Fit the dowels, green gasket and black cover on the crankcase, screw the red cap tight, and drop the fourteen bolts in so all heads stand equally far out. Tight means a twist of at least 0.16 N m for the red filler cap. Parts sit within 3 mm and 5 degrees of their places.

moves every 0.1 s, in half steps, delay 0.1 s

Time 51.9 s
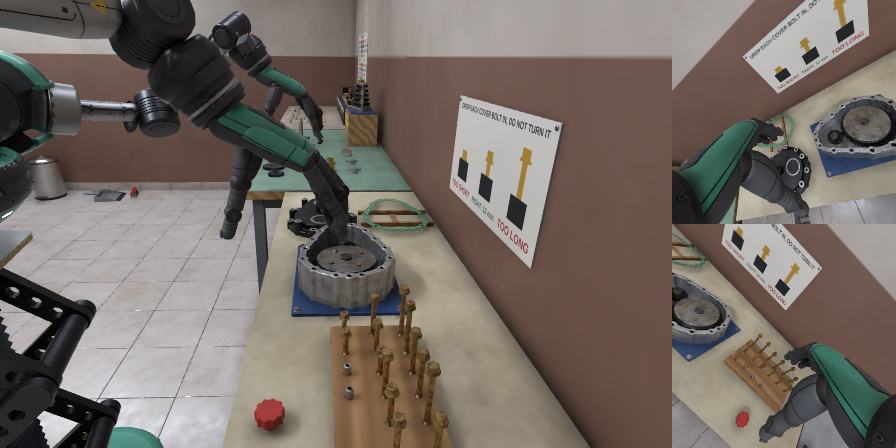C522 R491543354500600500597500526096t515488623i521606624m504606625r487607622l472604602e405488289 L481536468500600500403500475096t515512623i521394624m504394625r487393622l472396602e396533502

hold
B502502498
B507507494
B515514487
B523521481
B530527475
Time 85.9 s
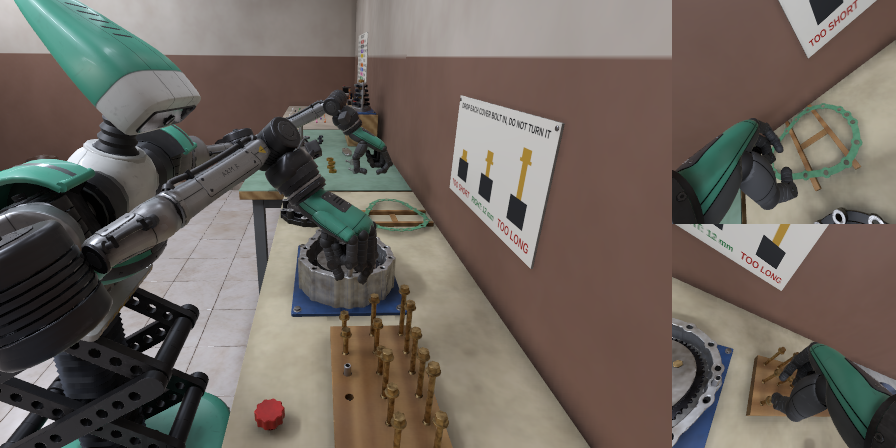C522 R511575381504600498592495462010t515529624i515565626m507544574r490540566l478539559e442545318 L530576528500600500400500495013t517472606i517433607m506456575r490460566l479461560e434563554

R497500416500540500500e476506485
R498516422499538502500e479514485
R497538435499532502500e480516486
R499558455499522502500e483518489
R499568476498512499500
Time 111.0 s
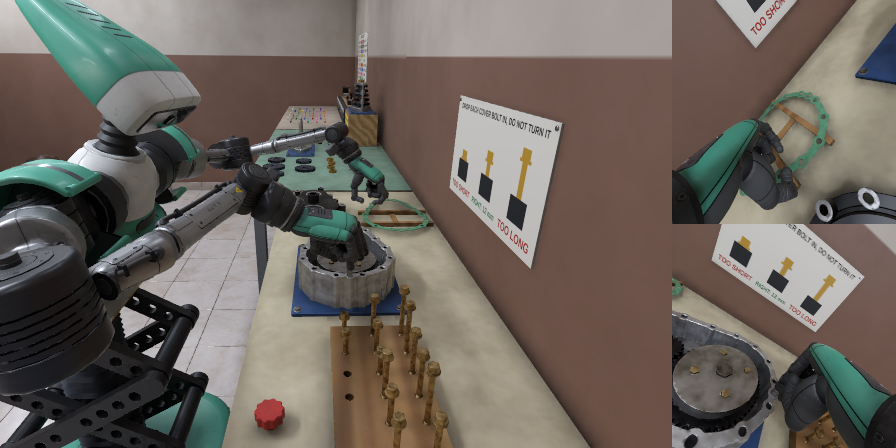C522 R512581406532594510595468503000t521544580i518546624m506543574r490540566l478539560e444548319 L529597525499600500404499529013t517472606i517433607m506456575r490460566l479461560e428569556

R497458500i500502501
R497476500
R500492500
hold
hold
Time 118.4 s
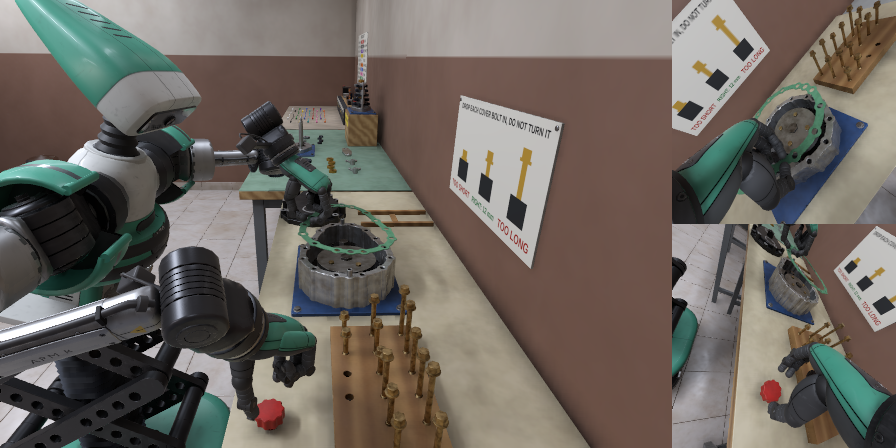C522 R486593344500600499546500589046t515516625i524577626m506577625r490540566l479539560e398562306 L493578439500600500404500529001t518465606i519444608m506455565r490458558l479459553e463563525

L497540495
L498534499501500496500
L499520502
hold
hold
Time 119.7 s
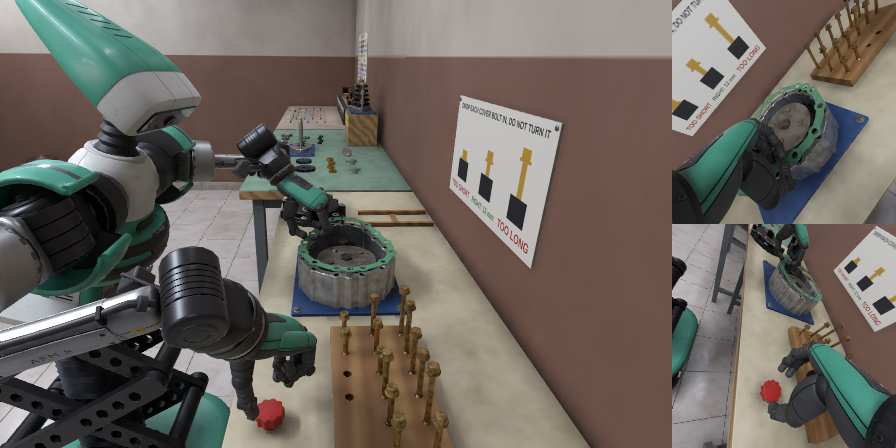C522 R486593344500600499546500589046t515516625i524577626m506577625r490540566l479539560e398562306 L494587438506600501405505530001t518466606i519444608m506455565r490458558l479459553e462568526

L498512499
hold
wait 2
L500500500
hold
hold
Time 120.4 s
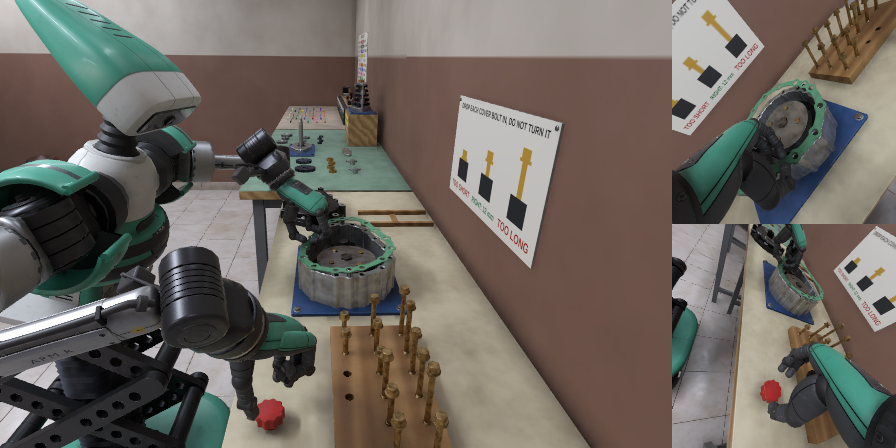C522 R486593344500600499546500589046t515516625i524577626m506577625r490540566l479539560e398562306 L494589438506600501405505530001t518466607i519445608m506455565r490458557l478459552e461569526

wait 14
Lt500499499i500502499
Lt499500500i500501500
Lt500501500i500499500
Lt500502500i500498500
Lt501503500i500497500
Lt501504500i500496500
Lt500509500i499491500m500501504r500502502l500501502
Lt500506500m500500506r500501504l501502503
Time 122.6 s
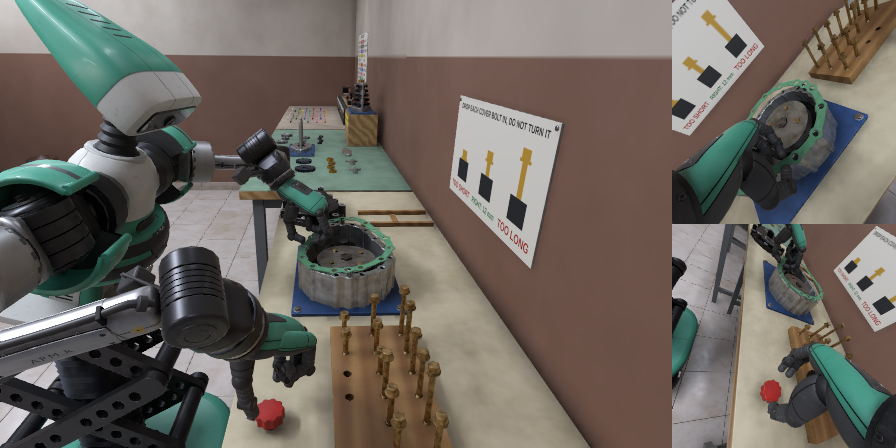C522 R486593344500600499546500589046t515516625i524577626m506577625r490540566l479539560e398562306 L494589438506600501405505530009t518472607i519439608m506456566r490458558l478459553e461569526

Lt500502500i499494500m500501507l500501505
Lt500498500m500500505r500500502
Lm500500503r500500502l500500503
Lm500500502r500500502
Lr500500502
Lr500500502l501500501
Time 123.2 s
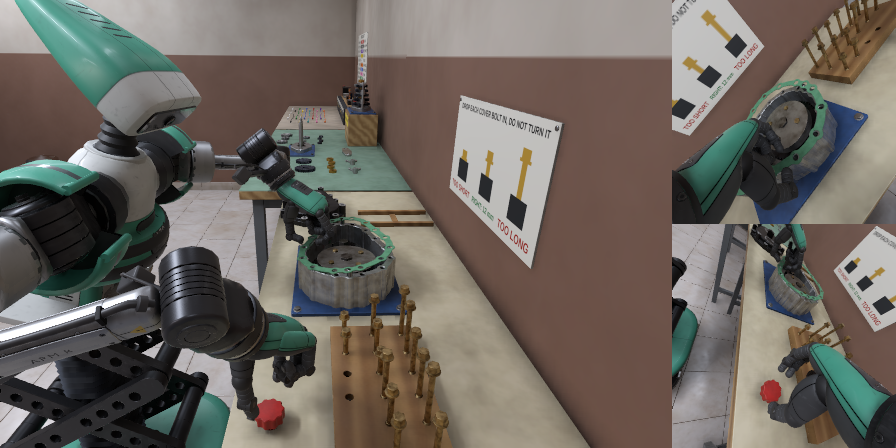C522 R486593344500600499546500589046t515516625i524577626m506577625r490540566l479539560e398562306 L494589438506600501405505530013t518473607i518433608m506456574r490459564l479461559e461569526

Lr500500502
L499500502r500500502
L496504502
L492508501r500501501
hold
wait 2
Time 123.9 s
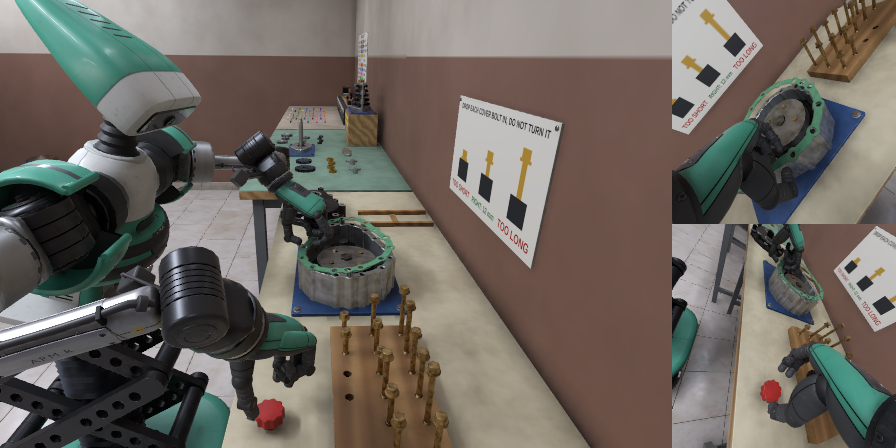C522 R486593344500600499546500589046t515516625i524577626m506577625r490540566l479539560e398562306 L493590438506600501405505530013t518473607i518433608m506456574r490460566l479461559e461569527

Lt500495500i500505500
hold
Li500505500
Lt500498500i501505500
Li501505500
Lt500498500i501505500
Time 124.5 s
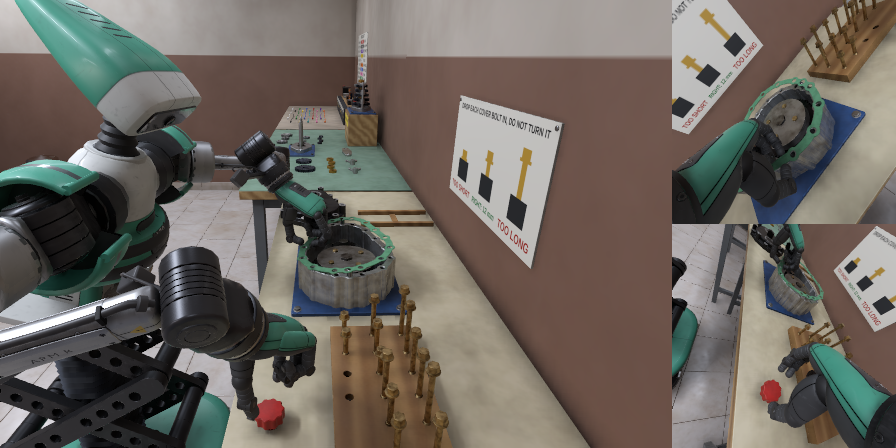C522 R486593344500600499546500589046t515516625i524577626m506577625r490540566l479539560e398562306 L493590438506600501405505530004t518468607i518440608m506456574r490460566l479461559e461569527

Lt500497500i500505500
Lt500496500i500500499
Lt500500499i500502498
Lt500498498i501505497m500500498r500500498l500500498
Lm500500497r500500497
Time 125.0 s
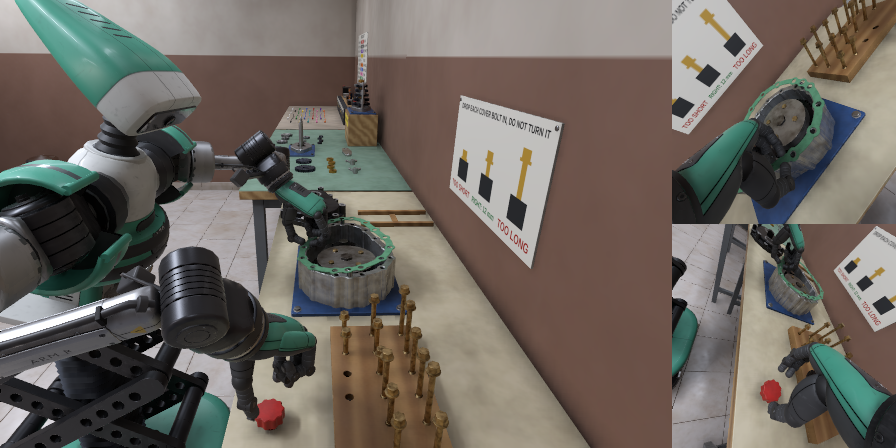C522 R486593344500600499546500589046t515516625i524577626m506577625r490540566l479539560e398562306 L493590438506600501405505530002t517466606i518442608m506456574r490460565l479461559e461569527

Lm500500497r500500497l501500497
Lm500500497r500500497
Lm500500497r500500497l501499498
Lm500500497r500500497l500500498
Li501504498
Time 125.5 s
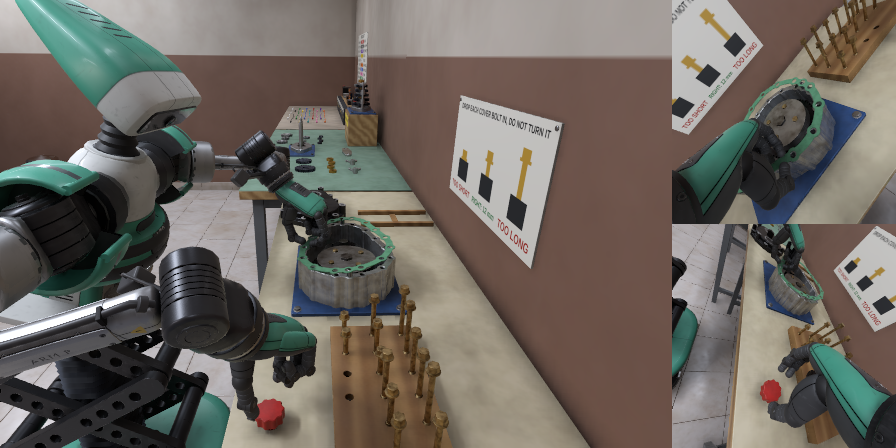C522 R486593344500600499546500589046t515516625i524577626m506577625r490540566l479539560e398562306 L493590438506600501405505530001t517465606i519442608m507456568r490460560l479461555e461569527

Lt500499500i500501500m500500501r500500501l500500501
Lt500501500i500499500m500500502
Lt500502500
Lt500503500i500498500
Lt500503500i500497500
Lt500506500i499493499m500500501r500500501
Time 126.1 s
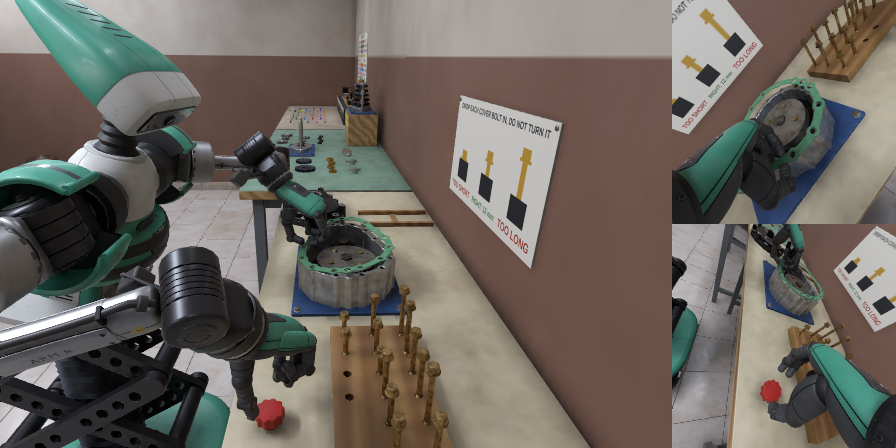C522 R486593344500600499546500589046t515516625i524577626m506577625r490540566l479539560e398562306 L493590438506600501405505530005t517468606i518440609m507456570r490460562l479460556e461569527

Lm500500503r500500502l500500502
Lt500503501m500500503
Lm500500503r500500502
Lr500500502l500500502
Lr500500502
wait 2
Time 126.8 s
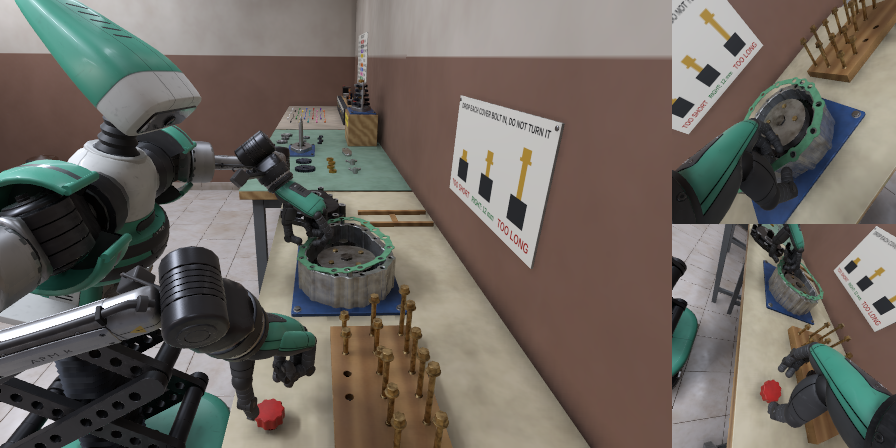C522 R486593344500600499546500589046t515516625i524577626m506577625r490540566l479539560e398562306 L493590438506600501405505530012t517472607i517434608m507456574r490460566l478460559e461569527

L501500498
hold
L503500500
hold
L500498500
Le499492502
hold
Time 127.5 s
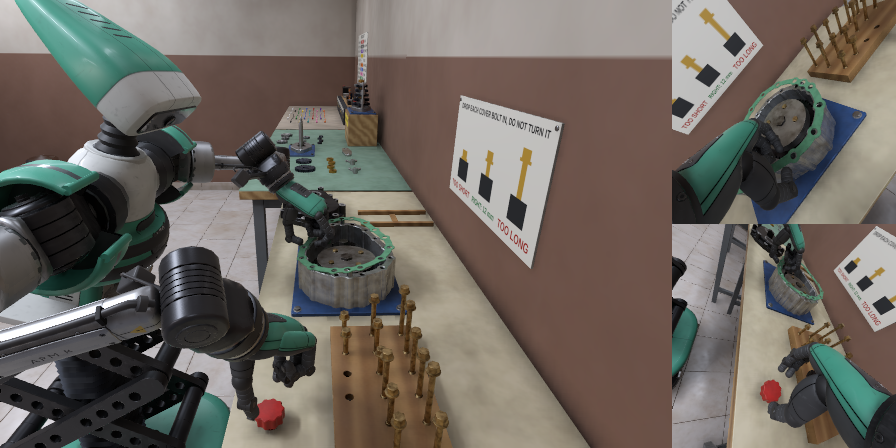C522 R486593344500600499546500589046t515516625i524577626m506577625r490540566l479539560e398562306 L493590438506600501405505530012t517472607i517434608m507456574r490460566l478460559e461569527

hold
hold
Lt500495500i500505500
hold
Li500505500
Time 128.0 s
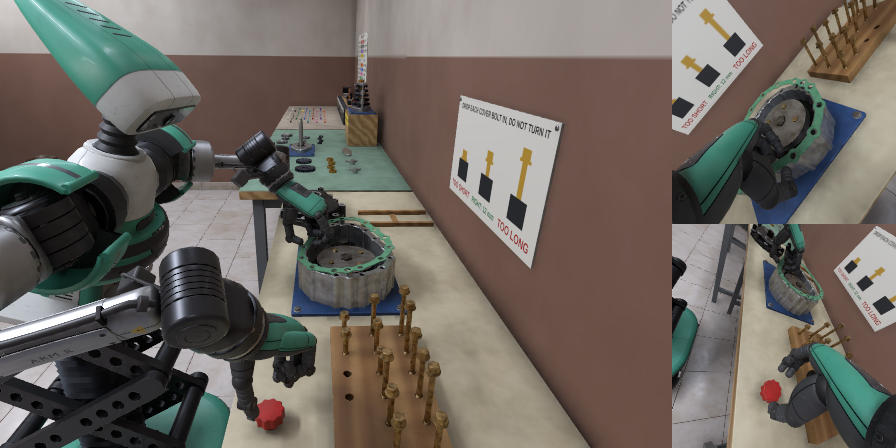C522 R486593344500600499546500589046t515516625i524577626m506577625r490540566l479539560e398562306 L493590438506600501405505530007t517469607i518437608m507456574r490460566l478460559e461568527

Lt500498500i500505500
L500500500i501505500
Lt500498500i501505500
Lt500497500i500505500
Lt500500499i500501499
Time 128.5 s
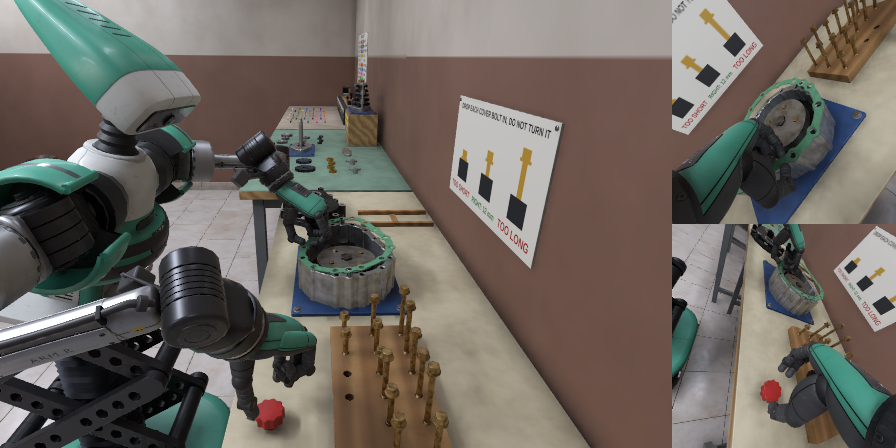C522 R486593344500600499546500589046t515516625i524577626m506577625r490540566l479539560e398562306 L493590438506600501405505530002t517466607i519443608m507456574r490460566l478460559e461568527

Lt501498498i501503498m500500498r500499498l501500499
Li501503497m500500497r500500497l501500497
Lt501496498i501504498m500500497
Lt500497499m500500497r500500497
Lm500500497r500500497l500500498
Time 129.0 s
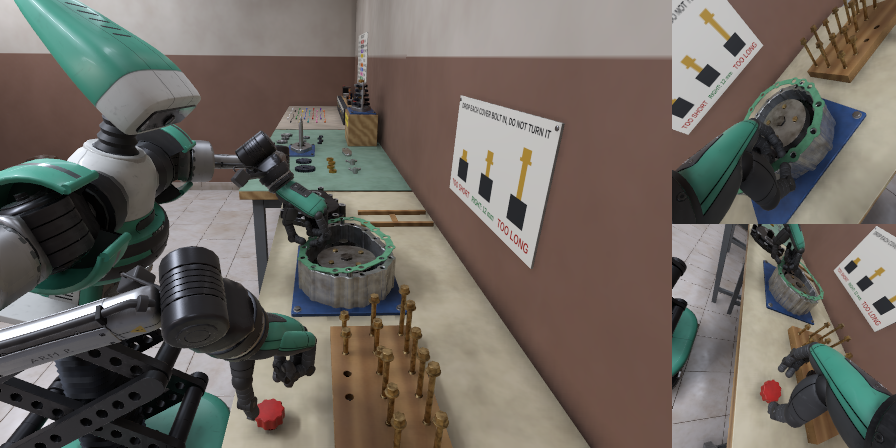C522 R486593344500600499546500589046t515516625i524577626m506577625r490540566l479539560e398562306 L493590438506600501405505530001t518466606i519443608m507456570r490460563l479460557e461568527

Lm500500497l500500498
Lm500500497r500500497l500500498
Lt500498499i500503499
Lt500499500i500501500m500500501r500500501l500500501
Lt500501500i500499500
Lt500502500
Lt500503500i500498500
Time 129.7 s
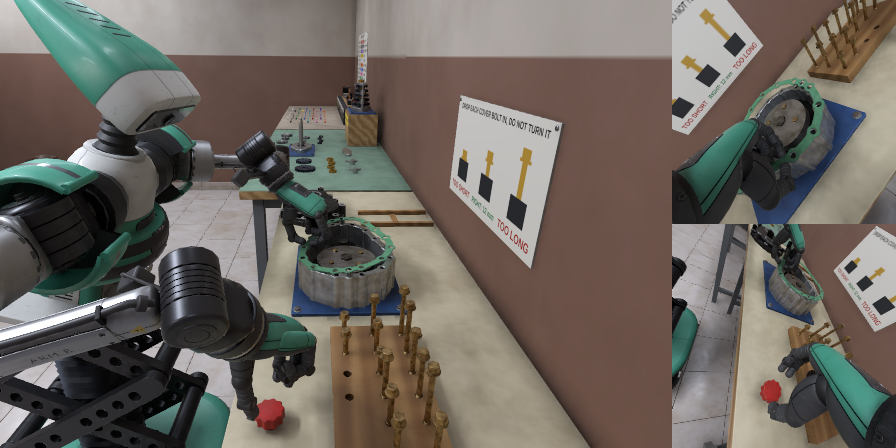C522 R486593344500600499546500589046t515516625i524577626m506577625r490540566l479539560e398562306 L493590438506600501405505530002t518467606i519442608m507456568r490460561l478460555e461568527

Lt500503500i500497500
Lt500505501i499493500m500500501r500500501
Lt500504500i499493499m500500503r500500502l500500502
Li499495500m500500504r500499503
Lm500500504r500499503
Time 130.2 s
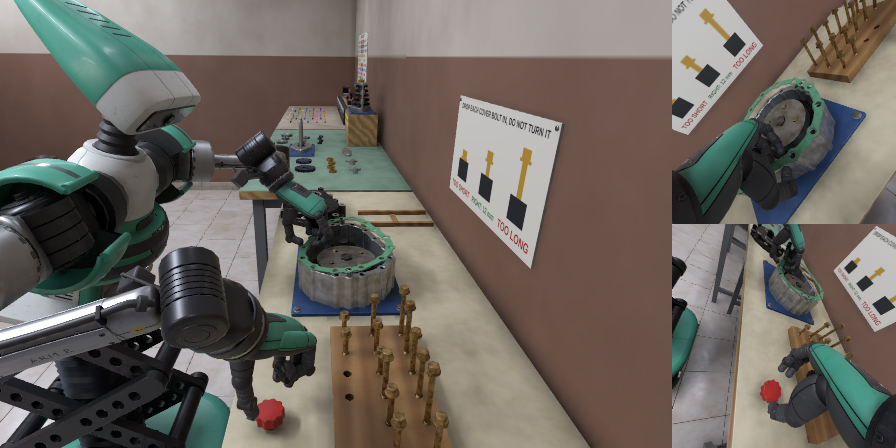C522 R486593344500600499546500589046t515516625i524577626m506577625r490540566l479539560e398562306 L493590438506600501405505530012t518473606i518435608m507456570r490460562l478460557e461568527

Lr500500502l500500502
Lm500500502r500500502
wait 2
L497498500l501501501
L496498502
hold
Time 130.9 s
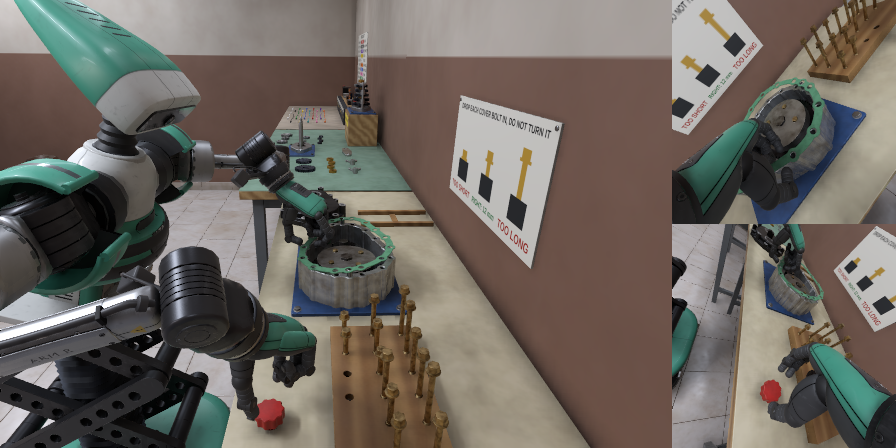C522 R486593344500600499546500589046t515516625i524577626m506577625r490540566l479539560e398562306 L493590438506600501405505530013t518473606i518434608m507456574r490459566l479461560e461568527

hold
hold
Lt500495500i500505500
hold
Li501505500
Lt500498500i501505500
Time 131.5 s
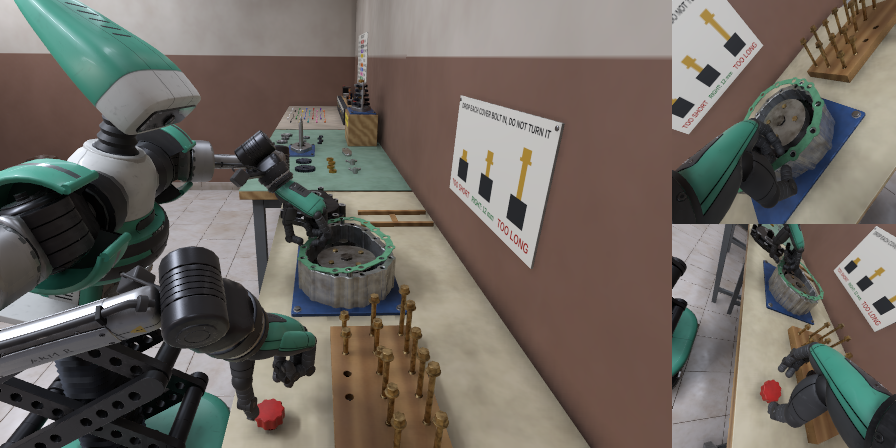C522 R486593344500600499546500589046t515516625i524577626m506577625r490540566l479539560e398562306 L493590438506600501405505530006t518469606i518438608m507456574r490459566l479461560e461568527

Li501505500
Lt500498500i500505500
Lt500497500i500501499
L497500500t500496500i500500499
Lt500500499i500503498
